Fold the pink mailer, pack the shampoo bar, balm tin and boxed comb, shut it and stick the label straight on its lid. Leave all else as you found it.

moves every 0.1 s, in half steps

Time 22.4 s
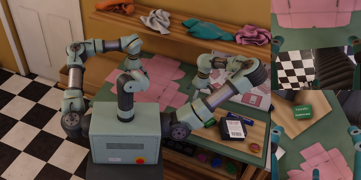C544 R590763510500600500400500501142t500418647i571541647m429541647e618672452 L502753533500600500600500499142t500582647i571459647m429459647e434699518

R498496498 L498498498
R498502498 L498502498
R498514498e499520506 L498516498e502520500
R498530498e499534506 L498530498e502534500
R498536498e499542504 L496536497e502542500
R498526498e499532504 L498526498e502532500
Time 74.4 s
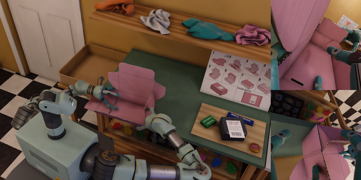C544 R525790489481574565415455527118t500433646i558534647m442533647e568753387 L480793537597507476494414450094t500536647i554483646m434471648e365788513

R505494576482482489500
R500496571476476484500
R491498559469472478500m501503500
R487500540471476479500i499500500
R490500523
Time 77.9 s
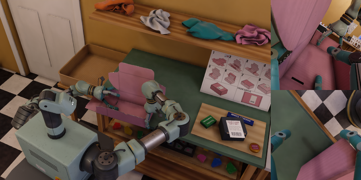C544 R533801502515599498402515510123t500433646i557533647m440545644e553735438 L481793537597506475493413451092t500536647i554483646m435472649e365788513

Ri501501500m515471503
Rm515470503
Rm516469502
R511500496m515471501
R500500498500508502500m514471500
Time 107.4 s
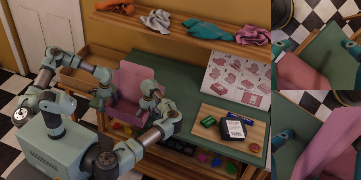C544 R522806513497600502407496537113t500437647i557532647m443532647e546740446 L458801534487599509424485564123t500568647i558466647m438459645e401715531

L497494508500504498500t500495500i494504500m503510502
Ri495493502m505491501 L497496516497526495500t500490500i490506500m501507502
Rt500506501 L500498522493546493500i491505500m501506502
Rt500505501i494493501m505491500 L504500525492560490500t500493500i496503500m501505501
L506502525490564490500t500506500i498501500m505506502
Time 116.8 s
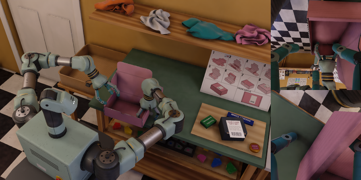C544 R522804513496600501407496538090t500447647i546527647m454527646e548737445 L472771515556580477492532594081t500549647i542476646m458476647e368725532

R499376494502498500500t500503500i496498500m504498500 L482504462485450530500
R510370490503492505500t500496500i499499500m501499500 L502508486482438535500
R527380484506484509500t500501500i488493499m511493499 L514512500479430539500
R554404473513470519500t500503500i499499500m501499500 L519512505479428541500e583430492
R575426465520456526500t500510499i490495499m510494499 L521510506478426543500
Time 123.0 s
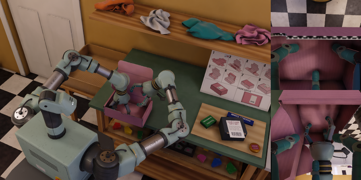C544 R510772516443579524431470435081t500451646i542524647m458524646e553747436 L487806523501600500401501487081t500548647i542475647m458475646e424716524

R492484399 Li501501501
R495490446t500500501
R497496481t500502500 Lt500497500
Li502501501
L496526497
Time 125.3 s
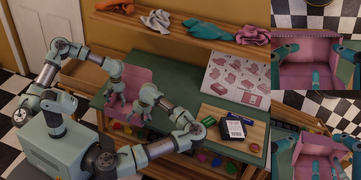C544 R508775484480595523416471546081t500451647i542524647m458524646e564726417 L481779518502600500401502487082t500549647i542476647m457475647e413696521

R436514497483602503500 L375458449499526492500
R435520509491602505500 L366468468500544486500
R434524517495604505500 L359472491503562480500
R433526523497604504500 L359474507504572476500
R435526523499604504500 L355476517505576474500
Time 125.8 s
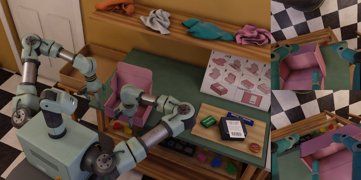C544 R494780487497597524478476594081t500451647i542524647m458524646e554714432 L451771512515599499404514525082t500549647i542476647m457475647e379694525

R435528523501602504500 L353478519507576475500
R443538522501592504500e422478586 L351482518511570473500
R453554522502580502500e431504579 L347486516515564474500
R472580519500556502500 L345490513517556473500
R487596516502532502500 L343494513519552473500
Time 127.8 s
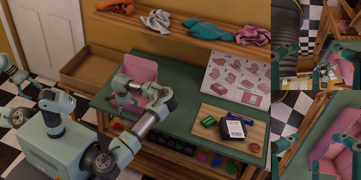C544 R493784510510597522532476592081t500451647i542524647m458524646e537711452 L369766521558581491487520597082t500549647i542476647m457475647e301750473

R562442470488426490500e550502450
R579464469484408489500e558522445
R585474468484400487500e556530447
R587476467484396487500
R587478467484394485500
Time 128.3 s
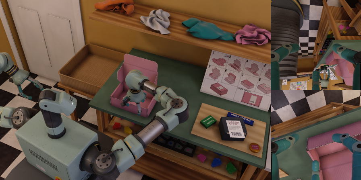C544 R507777504505598517472485595081t500451647i542524647m458524646e549714440 L369766522558581491487520597082t500549647i542476647m457475647e301750474

R587478467484394485500
R587478469486394487500
R587480469485394491500 L500498498
R589480467487392494500
R589480467489392496500
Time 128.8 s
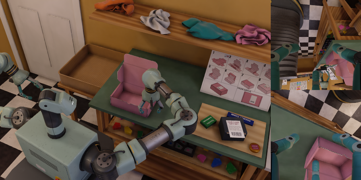C544 R527772497502600509409498541081t500451647i542524647m458524646e557720430 L369766522558581491487520597082t500549647i542476647m457475647e301750474

R589478467491392496500
R587478467491392496500e517532475
R587478467491392496500
R587480467489392496500
R583480470490398498500
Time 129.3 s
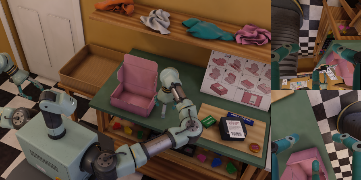C544 R546768491500600502406501465081t500451647i542524647m458524646e561726423 L369766522558581491487520597082t500549647i542476647m457475647e301751474

R559486478492428499500
R531492487496462499500
hold
hold
hold
hold
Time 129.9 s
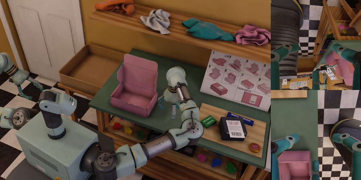C544 R552767489500600500418500443081t500451647i542524647m458524646e562727422 L369766522558581491487520597082t500549647i542476647m457475647e301751474

hold
R501496496
R501496494 L499494496
hold
hold
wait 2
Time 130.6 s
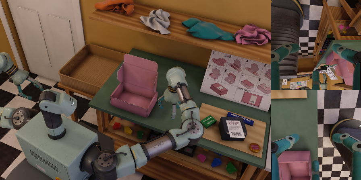C544 R552767488500600500417500444081t500451647i542524647m458524646e562727421 L369766521558581491487520597082t500549647i542476647m457475647e301751474

B502498500
B509492499
B519484499
B528475498
B536468498
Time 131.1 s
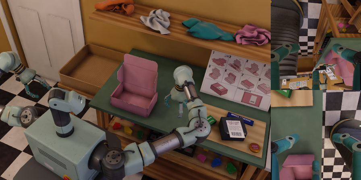C544 R563767491500600500417500444081t500451647i542524647m458524646e571727424 L381766525558581490488520597082t500549647i542476647m457475647e311751477

B542463497
B546459497
B548458497
B547459498
B544461497
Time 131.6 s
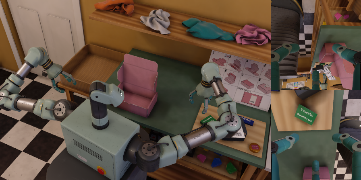C544 R597767500500600500417500445081t500451647i542524647m458524646e603727432 L414766535558581490488520597082t500549647i542476647m457475647e343751488

B540465497
B533471498
B525478499
B515486499
B506494499
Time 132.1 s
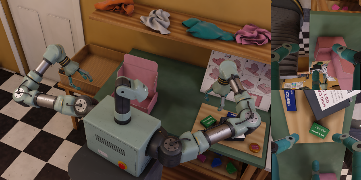C544 R616767504499600500416499445081t500451647i542524647m458524646e623727436 L434766540558581490489520597082t500549647i542476647m457475647e364751494

hold
hold
hold
hold
hold
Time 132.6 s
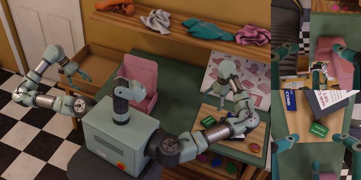C544 R615767504500600500416500445081t500451647i542524647m458524646e623727436 L432766541558581489489521597082t500549647i542476647m457475647e364751494

hold
hold
hold
hold
hold
R502530498500498500500t500501500i499500500m501500501
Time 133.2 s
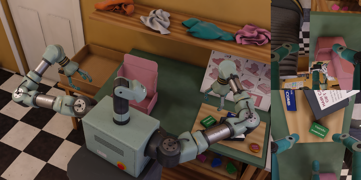C544 R615767504500600500416500445081t500451647i542524647m458524646e624727436 L432766540558581490489520597082t500549647i542476647m457475647e364751494

R502560500500496500500t500506499i493496499m508496499
R502586500500494500500t500503500i498499500m502499500
R504588501t500507499i491495499m509495499
R502562498502496500500t500499500i502501500m498502500
R502532498
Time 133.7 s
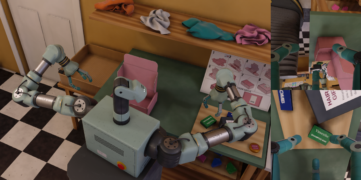C544 R615782504500600500418500443068t500457646i536521646m464520646e624738436 L433766541558581490489520597082t500549647i542476647m457475647e364751494

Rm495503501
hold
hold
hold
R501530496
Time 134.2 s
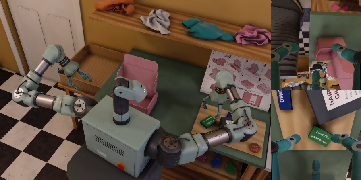C544 R615783504500600500418500442076t500454646i540523646m459524647e624739436 L432766540558581490489520597082t500549647i542476647m457475647e364751494

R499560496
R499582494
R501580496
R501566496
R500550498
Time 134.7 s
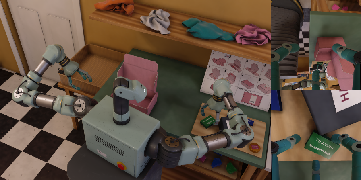C544 R615799504500600500418500442077t500454646i540523646m459524647e623749435 L433766541558581490489520597082t500549647i542476647m457475647e364751494

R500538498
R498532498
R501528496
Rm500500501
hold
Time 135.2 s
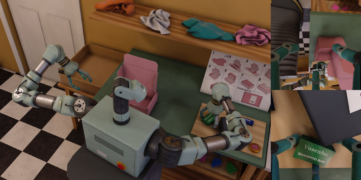C544 R615805504499600500418500443078t500453646i540523646m458524647e622754434 L433766541558581489489520597082t500549647i542476647m457475647e364751494

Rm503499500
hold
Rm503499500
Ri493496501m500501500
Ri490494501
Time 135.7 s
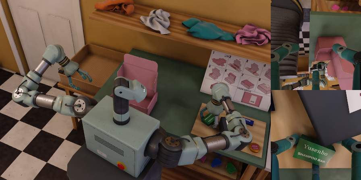C544 R615805504500600500418500442076t500453647i537521647m458524647e622754434 L432766541558581490489520597082t500549647i542476647m457475647e364751494

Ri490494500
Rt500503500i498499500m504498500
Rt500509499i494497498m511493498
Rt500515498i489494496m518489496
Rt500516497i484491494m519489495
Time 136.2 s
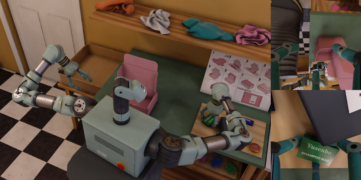C544 R615804504500600500418500442059t500460646i529516646m465520646e622754434 L432766540558581490489520597082t500549647i542476647m457475647e364751494

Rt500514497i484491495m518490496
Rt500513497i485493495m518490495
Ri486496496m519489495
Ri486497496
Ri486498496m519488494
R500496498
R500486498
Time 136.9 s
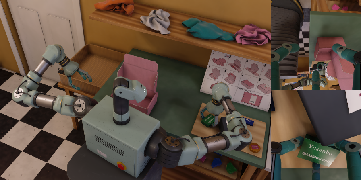C544 R615804504500600500418500442056t500463646i527514645m465521646e622754434 L433766540558581490489520597082t500549647i542476647m457475647e364751494

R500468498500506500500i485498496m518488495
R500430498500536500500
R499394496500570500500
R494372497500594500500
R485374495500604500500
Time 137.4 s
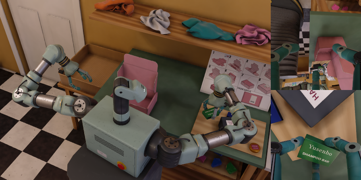C544 R615787504500600500402500478056t500463646i526515645m464520646e624741435 L433766540558581490489520597082t500549647i542476647m457475647e364751494

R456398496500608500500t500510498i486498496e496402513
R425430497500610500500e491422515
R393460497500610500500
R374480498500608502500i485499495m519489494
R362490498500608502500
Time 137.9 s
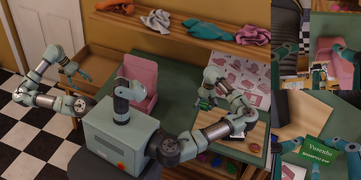C544 R596775504501600500416500554056t500464646i526516645m463521646e623723438 L432766541558581489489520597082t500549647i542476647m457475647e364751494

R360494498500610502500
R358494497500610500500
R360496498500610500500
R360496498500608502500i486498496m520490495
R360494498502608502500
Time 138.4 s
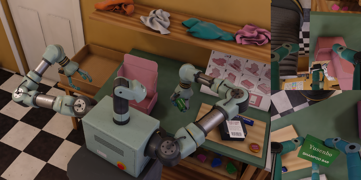C544 R566775504501600500480500598056t500464646i525516645m463521646e613708450 L432766541558581489489520597082t500549647i542476647m457475647e364751494

R360494500502606502500e416434570
R359496503502600500500e406438575
R359498518500580500500t500508497m521490494
R358502536500556502500
R358506554500532502500
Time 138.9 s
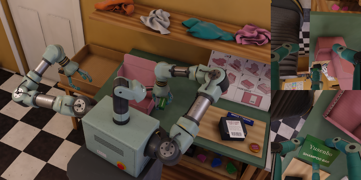C544 R536775508501600499539500592056t500465645i525516646m463521647e592695466 L432766540558581490489520597082t500549647i542476647m457475647e364751494

R362510569
R379516584
R405522599t499507498m521490494
R443532618
R476536626
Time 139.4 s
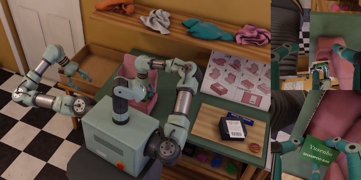C544 R515779526500600499543501590056t500465645i526516646m463522647e567701483 L432766541558581490489520597082t500549647i542476647m457475647e364751494

R495528595
R503514551
hold
R504498501
hold
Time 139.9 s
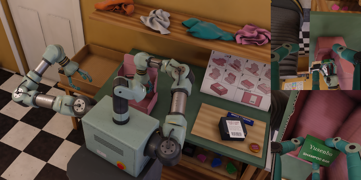C544 R514783538500600499542501591056t500465645i526516646m463522647e560708487 L433766540558581490489520597082t500549647i542476647m457475647e364751494

Rt499506499i486498496m521491494
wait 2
R502496498t499506499m522491494
Rt499506499
Rt499506498
Rt499506498m521491494
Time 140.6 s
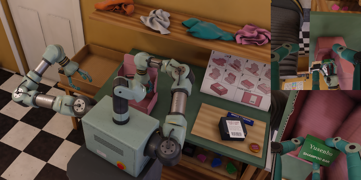C544 R514783539500600500542500591056t500465646i526517646m464522646e560708487 L432766540558581490489520597082t500549647i542476647m457475647e364751494

Rt499506498
hold
Rt499506499
R500520498t499506499
R500558498t499506499
R500592498500498500500t499506498
R501604496t499506498
